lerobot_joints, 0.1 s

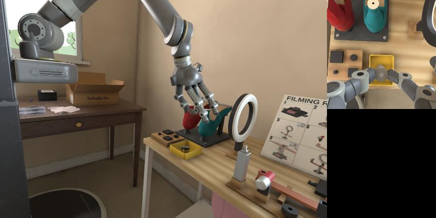R joints 32 39 -31 105 48 47 -21, 453 -463 185, 36 -5 -93, -9 -100 2, 16, tips 0 -21 175, 30 94 176, 0 18 177, -30 94 176. Torso joints 779. Base. Camera -63 -826 312, 69 69 -22, 72 -69 8
{"j1.pos": 32.3, "j2.pos": 39.1, "j3.pos": -31.3, "j4.pos": 105.4, "j5.pos": 48.2, "j6.pos": 47.3, "j7.pos": -20.5, "grip.pos": 11, "thumb_x.pos": 0.0, "thumb_y.pos": -21.4, "thumb_z.pos": 175.0, "index_x.pos": 30.3, "index_y.pos": 94.2, "index_z.pos": 176.4, "middle_x.pos": 0.0, "middle_y.pos": 17.9, "middle_z.pos": 177.3, "ring_x.pos": -30.3, "ring_y.pos": 94.2, "ring_z.pos": 176.4, "t1.pos": 778.7, "forward.pos": 0.0, "left.pos": 0.0, "turn_left.pos": 0.0}

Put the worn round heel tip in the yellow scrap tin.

{"j1.pos": 35.2, "j2.pos": 42.6, "j3.pos": -29.0, "j4.pos": 105.2, "j5.pos": 51.3, "j6.pos": 45.5, "j7.pos": -24.4, "grip.pos": 1, "thumb_x.pos": 0.0, "thumb_y.pos": 14.5, "thumb_z.pos": 155.3, "index_x.pos": 30.3, "index_y.pos": 94.1, "index_z.pos": 176.4, "middle_x.pos": 0.0, "middle_y.pos": -32.7, "middle_z.pos": 143.1, "ring_x.pos": -30.3, "ring_y.pos": 94.1, "ring_z.pos": 176.4, "t1.pos": 778.6, "forward.pos": 0.0, "left.pos": 0.0, "turn_left.pos": 0.0}
